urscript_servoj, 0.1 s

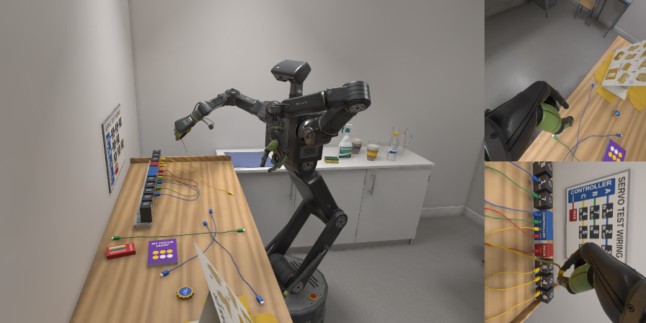R joints 124 77 -124 120 50 -64 17, 486 -413 230, 21 -58 -79, 92 39 -4, 2, tips 16 35 124, 16 59 126, 7 45 63, -10 43 56, -22 42 51. L joints -6 130 21 133 98 -87 -159, 371 368 330, 69 10 -71, 56 -70 44, 8, tips 14 -31 125, 16 -63 126, 7 -43 74, -10 -40 66, -22 -40 59. Torso joints 440. Base. Camera 963 1380 781, -41 -84 -35, -90 43 3
servoj([2.1591, 1.3491, -2.1598, 2.0958, 0.8686, -1.1117, 0.2938]) # right
rq_move(251) # right
set_thumb([0.016, 0.035, 0.124]) # right
set_index([0.016, 0.059, 0.126]) # right
set_middle([0.007, 0.045, 0.063]) # right
set_ring([-0.010, 0.043, 0.056]) # right
set_little([-0.022, 0.042, 0.051]) # right
servoj([-0.1015, 2.2662, 0.3644, 2.3187, 1.7024, -1.5234, -2.7831]) # left
rq_move(235) # left
set_thumb([0.014, -0.031, 0.125]) # left
set_index([0.016, -0.063, 0.126]) # left
set_middle([0.007, -0.043, 0.074]) # left
set_ring([-0.010, -0.040, 0.066]) # left
set_little([-0.022, -0.040, 0.059]) # left
set_torso([0.440])
set_base([0.000, 0.000, 0.0000])

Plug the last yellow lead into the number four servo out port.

servoj([2.1601, 1.3486, -2.1582, 2.0992, 0.8690, -1.1144, 0.2960]) # right
rq_move(254) # right
set_thumb([0.019, 0.048, 0.120]) # right
set_index([0.018, 0.045, 0.121]) # right
set_middle([0.007, 0.044, 0.063]) # right
set_little([-0.021, 0.041, 0.051]) # right
rq_move(234) # left
set_thumb([0.015, -0.031, 0.125]) # left
set_index([0.016, -0.063, 0.125]) # left
set_middle([0.007, -0.044, 0.073]) # left
set_ring([-0.010, -0.041, 0.066]) # left
set_little([-0.021, -0.040, 0.059]) # left
